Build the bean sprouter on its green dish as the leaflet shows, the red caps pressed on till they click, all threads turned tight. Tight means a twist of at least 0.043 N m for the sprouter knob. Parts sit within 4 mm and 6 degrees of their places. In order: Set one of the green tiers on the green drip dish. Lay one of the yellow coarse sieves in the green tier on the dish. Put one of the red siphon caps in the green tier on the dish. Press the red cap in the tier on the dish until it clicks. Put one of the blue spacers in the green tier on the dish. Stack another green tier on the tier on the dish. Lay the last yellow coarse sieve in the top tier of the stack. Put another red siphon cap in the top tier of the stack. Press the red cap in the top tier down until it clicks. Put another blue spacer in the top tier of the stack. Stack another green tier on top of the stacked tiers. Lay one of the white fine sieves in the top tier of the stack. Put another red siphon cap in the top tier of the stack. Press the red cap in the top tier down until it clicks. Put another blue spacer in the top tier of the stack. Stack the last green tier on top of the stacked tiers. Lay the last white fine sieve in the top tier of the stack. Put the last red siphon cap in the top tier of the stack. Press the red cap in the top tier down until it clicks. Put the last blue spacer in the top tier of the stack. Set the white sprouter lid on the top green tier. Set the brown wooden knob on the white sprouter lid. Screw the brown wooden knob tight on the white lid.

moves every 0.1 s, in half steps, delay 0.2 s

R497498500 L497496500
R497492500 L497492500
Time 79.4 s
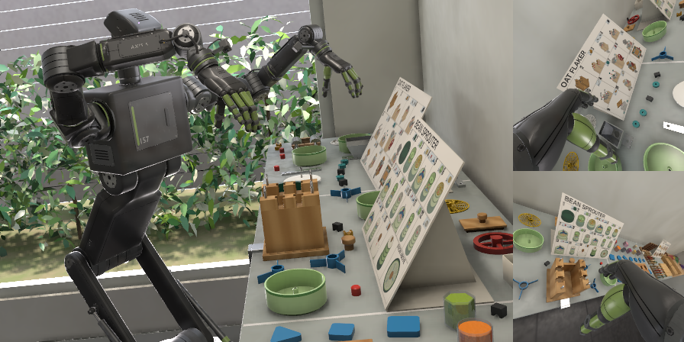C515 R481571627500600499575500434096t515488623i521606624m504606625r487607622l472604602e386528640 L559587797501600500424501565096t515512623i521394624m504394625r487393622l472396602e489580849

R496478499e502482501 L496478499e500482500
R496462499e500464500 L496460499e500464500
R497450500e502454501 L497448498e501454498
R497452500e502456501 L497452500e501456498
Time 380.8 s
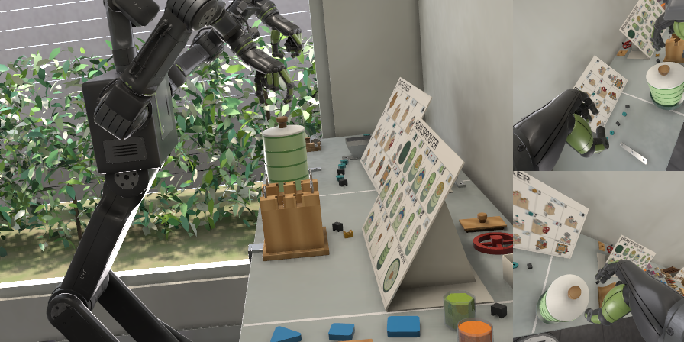C515 R505569692500600500589500453060t515509624i524584625m506585625r490541566l478539559e465502631 L519551759500600500416500555014t517473606i517433607m507457574r490460566l479461559e455539822

R484490475500464500500
R485490473500464500500
R485490473500464500500
R485490473500462500500
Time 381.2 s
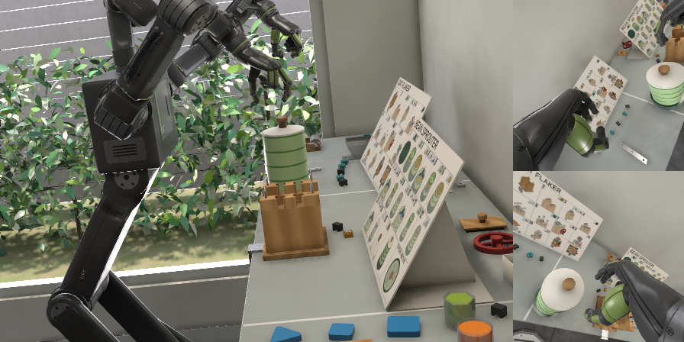C515 R503567687500600500598500480060t515509624i524584625m506585625r490541566l478539559e461504617 L519550759500600500416500555014t517473606i517433607m507457574r490460566l479461559e455539822

R485492473502462501500e479526443
R486492476502464501500
R486490476500466500500
R489492479500472500500
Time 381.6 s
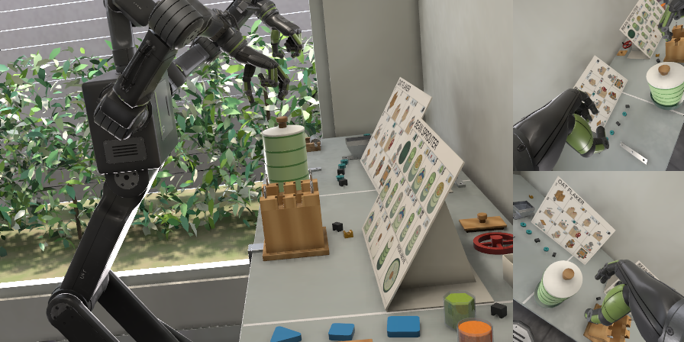C515 R500565681500600500600500509060t515509624i524584625m506585625r490541566l478539559e457510604 L519551759500600500416500555014t517473606i517433607m507457574r490460566l479461559e455539822

R492492484500478500500
R492496491500486500500
R495498496
hold
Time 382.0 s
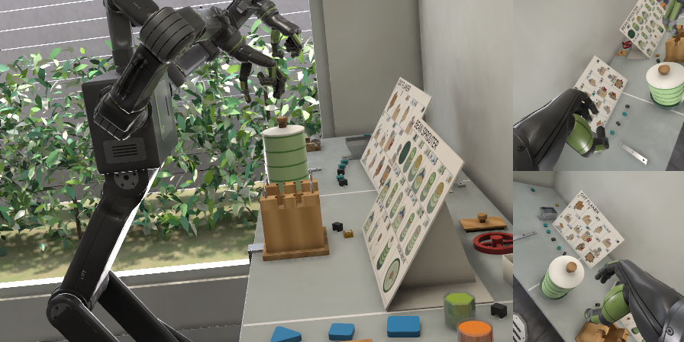C515 R498564677500600500595500530060t515509624i524584625m506585625r490541566l478539559e454515595 L519550759500600500416500555014t517473606i517433607m507457574r490460566l479461559e455539822

R498498499
hold
hold
hold
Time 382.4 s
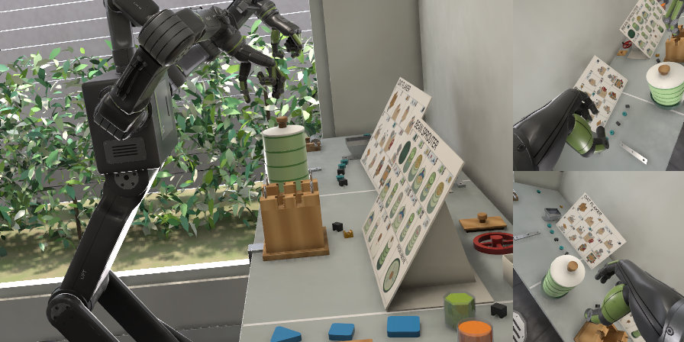C515 R498564677500600500595500532060t515509624i524584625m506585625r490541566l478539559e454516594 L519551759500600500416500555014t517473606i517433607m507457574r490460566l479461559e455539822

hold
hold
hold
hold
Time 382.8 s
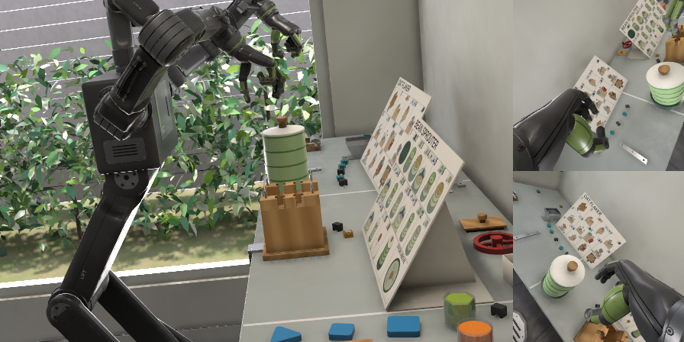C515 R498564677500600500595500532060t515509624i524584625m506585625r490541566l478539559e454516594 L519551759500600500416500555014t517473606i517433607m507457574r490460566l479461559e455539822

hold
hold
hold
hold
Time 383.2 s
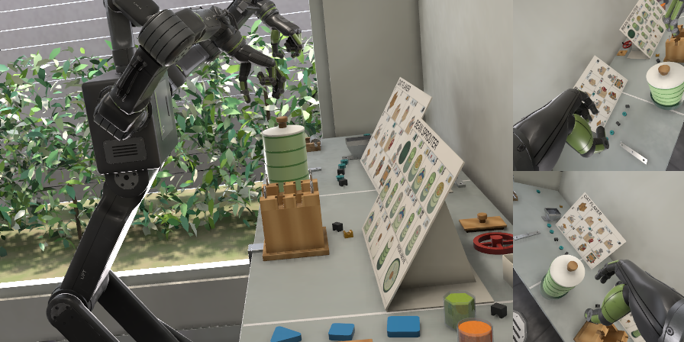C515 R498564677500600500595500532060t515509624i524584625m506585625r490541566l478539559e454516594 L519551759500600500416500555014t517473606i517433607m507457574r490460566l479461559e455539822

done
